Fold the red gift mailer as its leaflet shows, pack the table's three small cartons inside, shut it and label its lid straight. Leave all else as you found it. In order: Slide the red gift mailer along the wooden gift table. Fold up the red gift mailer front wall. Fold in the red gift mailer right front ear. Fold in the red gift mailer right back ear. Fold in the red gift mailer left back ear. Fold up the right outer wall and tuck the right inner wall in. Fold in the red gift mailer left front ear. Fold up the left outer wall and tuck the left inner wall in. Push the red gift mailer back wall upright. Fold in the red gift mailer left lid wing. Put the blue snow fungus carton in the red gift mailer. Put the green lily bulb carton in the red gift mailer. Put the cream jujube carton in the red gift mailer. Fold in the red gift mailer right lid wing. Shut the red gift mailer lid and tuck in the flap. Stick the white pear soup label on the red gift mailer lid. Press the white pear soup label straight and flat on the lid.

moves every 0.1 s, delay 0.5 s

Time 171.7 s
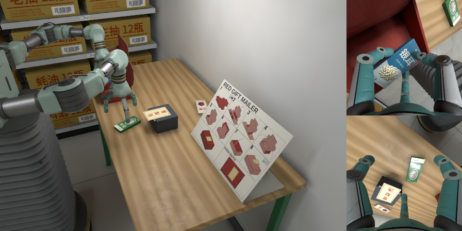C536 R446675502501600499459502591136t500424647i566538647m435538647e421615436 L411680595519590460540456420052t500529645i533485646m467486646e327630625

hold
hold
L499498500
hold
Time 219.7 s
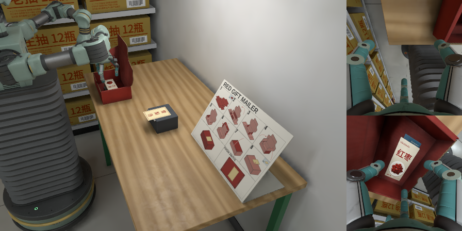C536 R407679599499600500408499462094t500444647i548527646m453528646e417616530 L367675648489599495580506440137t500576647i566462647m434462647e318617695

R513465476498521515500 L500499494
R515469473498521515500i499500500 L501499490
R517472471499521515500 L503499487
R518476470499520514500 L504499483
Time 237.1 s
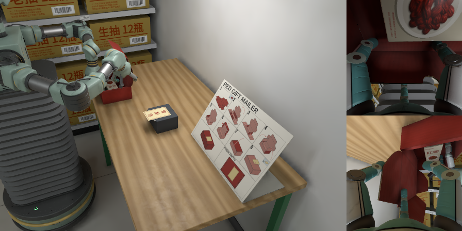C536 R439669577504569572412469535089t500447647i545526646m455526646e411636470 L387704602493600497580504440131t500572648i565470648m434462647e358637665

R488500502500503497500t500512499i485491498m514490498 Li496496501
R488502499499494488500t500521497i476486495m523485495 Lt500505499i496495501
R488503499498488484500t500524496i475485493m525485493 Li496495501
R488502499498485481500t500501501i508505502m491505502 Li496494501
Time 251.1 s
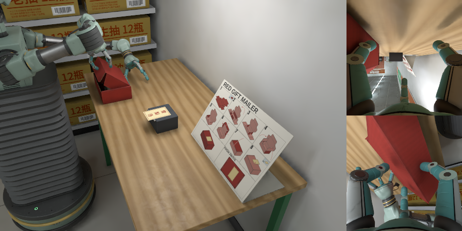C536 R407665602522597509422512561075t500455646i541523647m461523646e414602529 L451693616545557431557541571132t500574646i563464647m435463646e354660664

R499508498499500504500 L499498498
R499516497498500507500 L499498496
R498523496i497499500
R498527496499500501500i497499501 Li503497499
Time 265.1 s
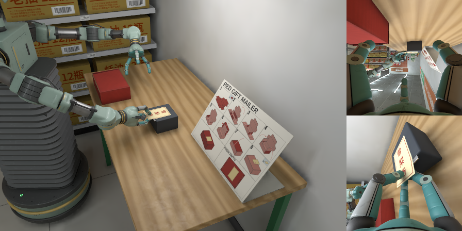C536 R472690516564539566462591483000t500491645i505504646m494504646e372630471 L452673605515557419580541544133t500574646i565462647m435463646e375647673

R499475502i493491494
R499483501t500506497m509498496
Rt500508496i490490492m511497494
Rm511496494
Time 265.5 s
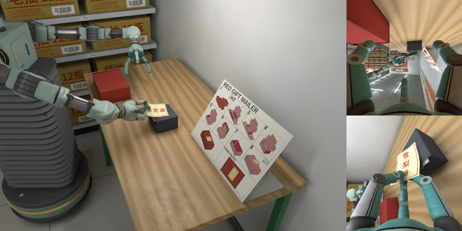C536 R471680515565538566463591483000t500491645i503507647m495501645e371623470 L451673605515557419580541544133t500574646i565462647m435463646e375647673

R498498501t500509496i489490492m512496493
hold
B499501499
B495505491
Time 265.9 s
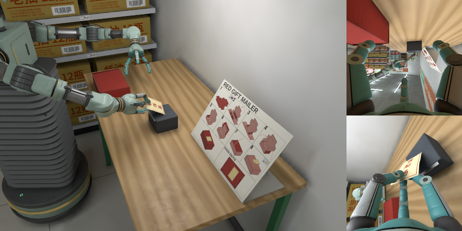C536 R472673515565539566462591483000t500490646i504506647m494501646e370618470 L452673605515557419580541544133t500574646i565462647m435463646e375647673

B487514476
B478524459
B471533444
B466540434
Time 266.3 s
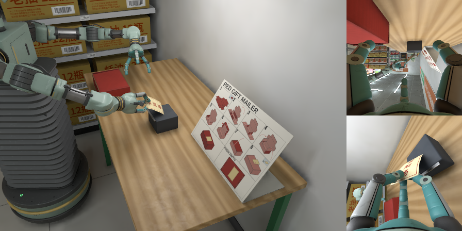C536 R472672515565539566462591483000t500491646i504506647m494501646e370617470 L452673605515557419580541544133t500574646i565462647m435463646e375647673

B463543429
B463543430
B467539435
B472533444
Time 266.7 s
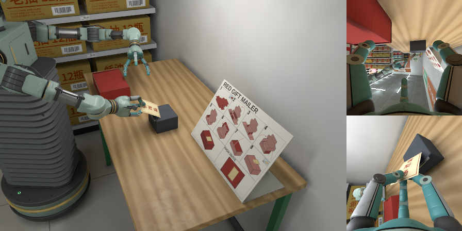C536 R464673508568539562461591486000t500491646i504506647m494501646e358617469 L449674599510558419582541539133t500574646i565462647m435463646e376647673

B479524458
B487514476
hold
hold
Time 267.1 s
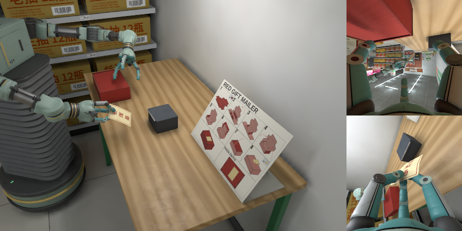C536 R431671493579538547460591493000t500491646i504506647m494501646e322617475 L435673585494557418589541522133t500574646i565462647m435463646e378647671

hold
hold
hold
hold
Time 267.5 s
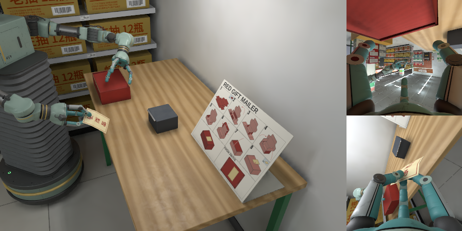C536 R411672487584539537459591498000t500491646i504506647m494501646e300618482 L426673578484557419591541511133t500574646i565462647m435463646e380647668

hold
hold
hold
hold
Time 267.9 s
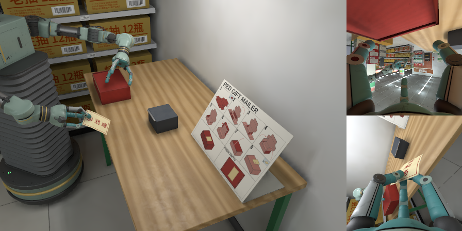C536 R411673485585539537459591499000t500491646i504506647m494501646e299617482 L426674576484557420590541511133t500574646i565462647m435463646e380647668

hold
hold
hold
R498498519500498500500 L498494510507499498500t500497500i498502500m504502500
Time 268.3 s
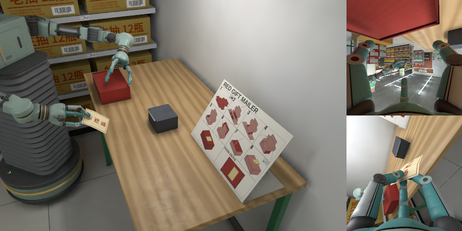C536 R411672486585538537459591499000t500491646i504506647m494501646e299617482 L426673577484557420591541511133t500574646i565462647m435463646e380647669

R497497538500497500500 L498490519514498496500t500491500i493505500m509505500
R496496557500495500500 L498488528520498495500t500489500i490506500m510505500
R496494566500494500500 L497490533522497494500t500498501i496502501m504502501
R495494570500494500500 L497494536523497495500t500489502i484509502m516509502
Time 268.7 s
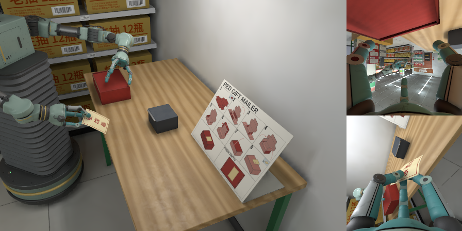C536 R411672486585539537459591499000t500491646i504506647m494501646e299617482 L426673577484557420591541511133t500574646i565462647m435463646e380647669

R496494571500494500500 L496497538523497494500t500499500i495503500m506504500
R496494571500494500500 L496501540523497494500t500493499i493504499m508505499
R496495571500493500500 L495503541523497494500t500495499i494503499m507504499
R495494572500493500500 L495506542524497495500t500492499i492505499m509505499
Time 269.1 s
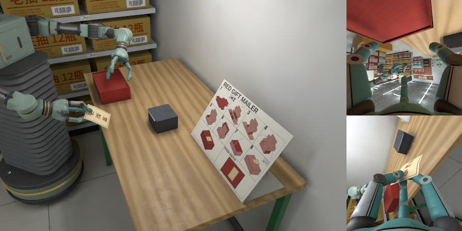C536 R410672495584538539459591498000t500491646i504506647m494501646e298616482 L426672581487566426592537517118t500566646i559466647m443467646e380642671

R495494572500493500500 L494507543524497495500t500492500i491505500m510506500
R495494572500494500500 L494508543524498495500t500491500i490506500m510506500
R495495571500494499500 L494509543523498494500t500492500i490506500m507504500
R495495571500494499500e523521514 L495509543523498494500t500490500i489506500m510505500
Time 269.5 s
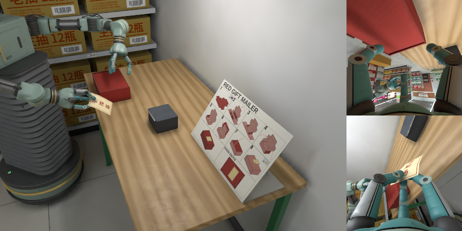C536 R409670520581539545459591495000t500491646i504506647m494501646e299615482 L425671595495585447593524529098t500560647i549472647m453473647e380632677

R495495571500493499500e525518517 L495508542523497494500t500488500i489506500m507504500
R496495571501493500500e528515521 L495506539522497495500t500488500i489506500m510505500
R496496571501493500500e530521524 L495504534519497495500t500488500i495503500m504503500
R495498570500492500500 L496502523513498497500t500489500i496503500m505503500
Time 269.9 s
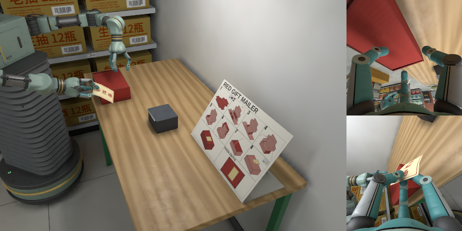C536 R408669542577539551460591492000t500491646i504506647m494501646e303618484 L424674609501596471593510536075t500550647i539478647m464479647e379625681

R495500570500492500500 Lt500493498i490506496m509505497
R495502566500491499500 Lt500497500i498501500m502501500
R495504559500491500500 L499499501t500499500
R496504541
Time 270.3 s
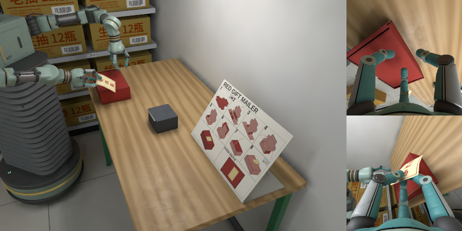C536 R407668565573538556461591489000t500491646i504506647m494501646e310625488 L422677623508600495592495539049t500536647i526485647m473484647e378620684

Li502499500
hold
hold
hold
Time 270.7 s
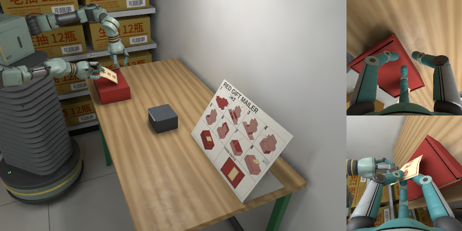C536 R406668587568538563462591485000t500491646i504506647m494501646e319631497 L422678627510599504591490540035t500528646i521488646m479488646e378618685

hold
hold
hold
R498499499
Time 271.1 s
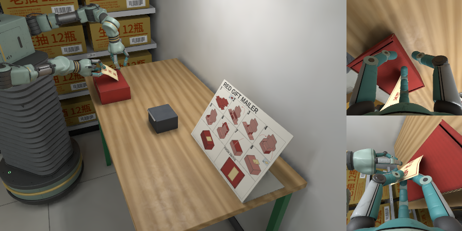C536 R405669595565539565462591483000t500491646i504506647m494501646e323633502 L422678628510599504591490540038t500527646i523487646m477487647e378618685

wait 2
R499500499493498497500e504486505 Le501500496
R501501500486496494500
R502501501480494491500
R502502502478494490500
R502504501480495491500
R501506500484496493500
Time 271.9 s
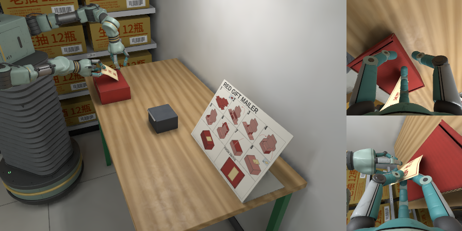C536 R405669595565539565462591484000t500491646i504506647m494501646e323633502 L422678627510599504591490540038t500527646i523487646m477487647e378618685

R500509500
R499511499495499498500
R497513499
R495514498
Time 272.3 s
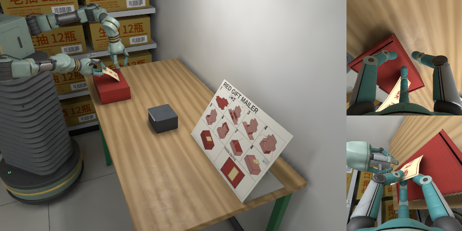C536 R406670595565545561472589463000t500491646i504506647m494501646e325625505 L422678628510599504591490540038t500527646i523487646m477487647e378617685

R494513498e498521495
R493513498
R493513497
R493513497e497521496 L498499500
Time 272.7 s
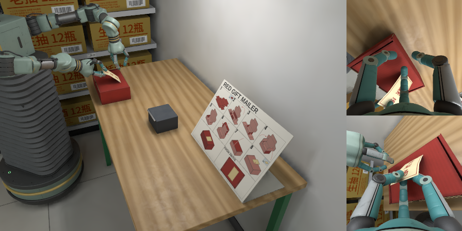C536 R406674595566549557478585453000t500491646i504506647m494501646e327622508 L422678627510599504591490540038t500527646i523487646m477487647e378617684

R494509497
hold
hold
hold
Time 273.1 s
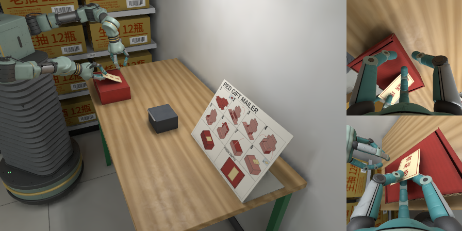C536 R405678594566549557478585453000t500491646i504506647m494501646e327628506 L422678627509599504591490540038t500527646i523487646m477487647e378617684

hold
L500499482
L502501464
L503502445
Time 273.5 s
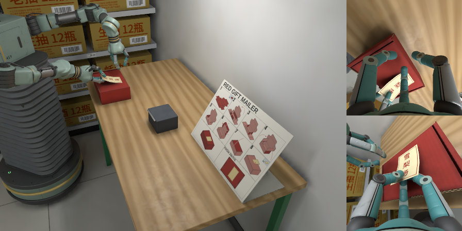C536 R404682594566549557478585453000t500491646i504506647m494501646e326633505 L422678628510599504591490540038t500527646i523487646m477487647e378617685

L503503438
L502507445
L501511458
R499499501 L500514476
R499499502 L500513489
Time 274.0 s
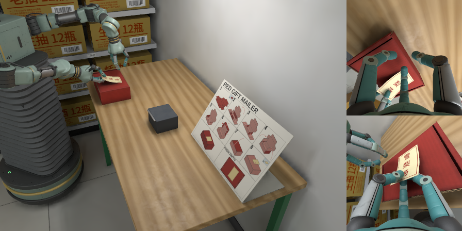C536 R404681594566549557478585453000t500491646i504506647m494501646e325633505 L423678624509599504591490540038t500527646i523487646m477487647e379617681

R500499502 L499512497
L499511500
L499508500
L499506500
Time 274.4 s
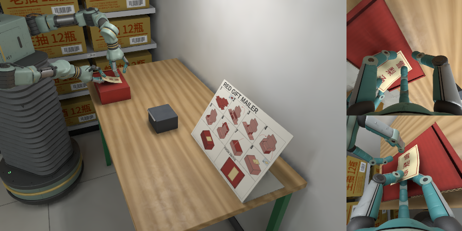C536 R404681593566549557478585453000t500491646i504506647m494501646e325633505 L424681606509600504591490540038t500527646i523487646m477487647e381619664

R499499500
Rt500509495i488489491m513495492 Li500499501
Rt500510494i487488490m514494491 Lm498499501
hold
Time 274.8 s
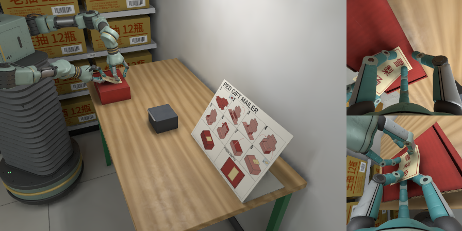C536 R404682594566549557478585453000t500491646i504506647m494501646e326633505 L424685603509599504591490540038t500527646i523487646m477487647e381622661

hold
Rt500505497i493494495m507497496 Lm498498501
Rt500500501i500501500m500501500 Li499498502
Rt500499500i501501500m499501500 Lm497498501
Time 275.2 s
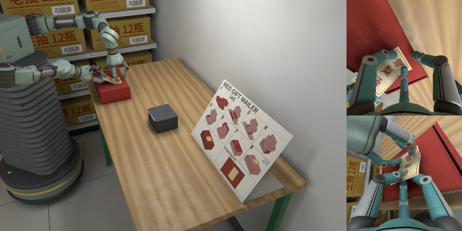C536 R404682594566549557478585453000t500491646i504506647m494501645e326633505 L424685603509600503591490540038t500527646i524487646m477487646e382622661

Rt500498500i502501500m498502500
Rt500496500i503501500m497502500
Rt500492500i508503499m491505500 Li500497502m497498502
Rt500494501i508501500m490507501
Rt500497500i509501500m489507501
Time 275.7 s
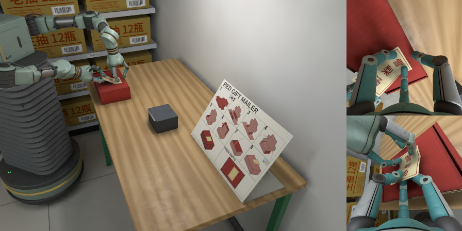C536 R404682594566549557478585453000t500490646i504507647m494501646e326633505 L424685603509600503591490540038t500527646i524487646m477487646e382622661

Ri508500500m495504501
Ri508500501m499501501 Li501497502m497498501
Ri508500501
R500499498
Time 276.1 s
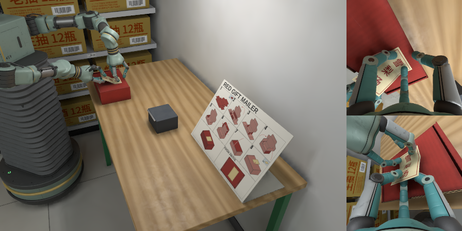C536 R404682594566549557478585453007t500486646i507509647m492503645e326633505 L424685603509600504591490540038t500527646i523487646m477487646e382622661

Ri506502502m501500500 Li502497502
hold
Ri505503502 Li503498502
Ri505503502
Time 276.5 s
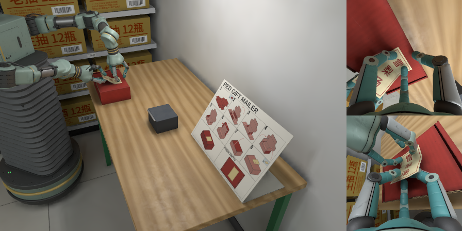C536 R404681595566549557478585453019t500483646i513508645m483509646e326633505 L424685603509600503591490540038t500527646i522486647m476487647e382622661

R499499498 Lm498497501
R495498496i502502502 Li504497502
R489497496i497500500
R485496494i496499499
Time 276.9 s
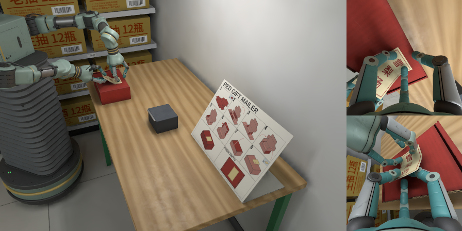C536 R404681594566549557478585453019t500483646i515507645m484509647e326633505 L424685603509600503591490540038t500527646i522486647m476487647e382622661

R483496493e490507488
R481495489i498499499e486506483
R478494486e483504480
R475491479 Li504498501
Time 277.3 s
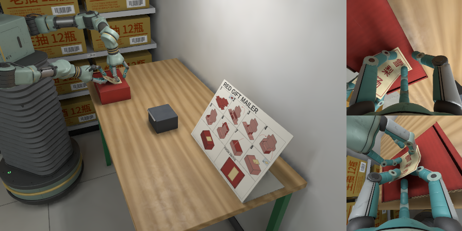C536 R404681594566549557478585453022t500483646i520510647m484509647e326633505 L424685603509600504591490540038t500527646i523486647m476486647e382622661

R472488473
R470485469 Li504498502
R468485468
R468485468 Lm497498502
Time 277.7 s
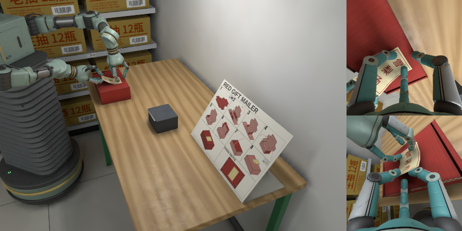C536 R400680592566549557478585453020t500483646i516509647m484509647e323635501 L424685603509600504591490540039t500527646i523486647m477486647e382622661

R470486469e466483474 Li504497502
R478490478
hold
R495498496
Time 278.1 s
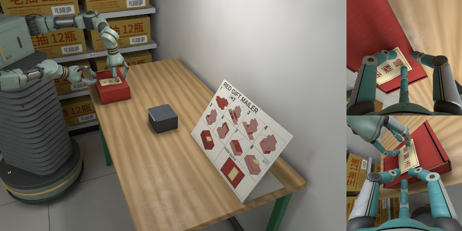C536 R391677584566549557478585453020t500483646i516509647m484509647e315634493 L424685603509600503591490540039t500527646i524486646m477486646e382622661

Lm496497501
hold
hold
Li504497503m496497502
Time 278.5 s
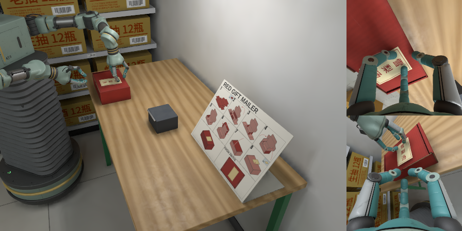C536 R382673574566549557478585453020t500483646i516509647m484509647e304629484 L424685603509599503591490540038t500527646i524487646m477487646e382622661

Lm496497502
R501500501
hold
hold
hold
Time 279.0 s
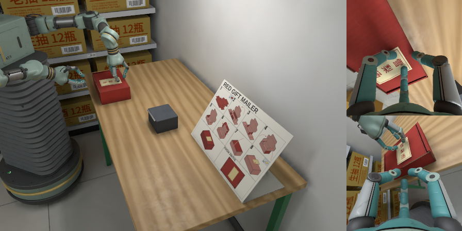C536 R381673573566549557478585453020t500483646i516509647m484509647e303628483 L424685603509600503591490540039t500527646i523487646m477486647e382622661

hold
R499497499t500494500i504503500m496502500 L499500501i505496502
R499496498t500495500i503502500 L498495501t500501500m495498501
R499494496t500489500i509505500m491505500 L493492500500495500500i506496502
R498494495t500497500i503502500m497502500 L486491498499490501500i506496502m495498501
R498493495t500490500i509505500m491505500 L480492496498483501500t500501500i502499500m500500499
R497493495t500497500i504502500m497502500 L476495494498480502500t500502500i499501498m502501499
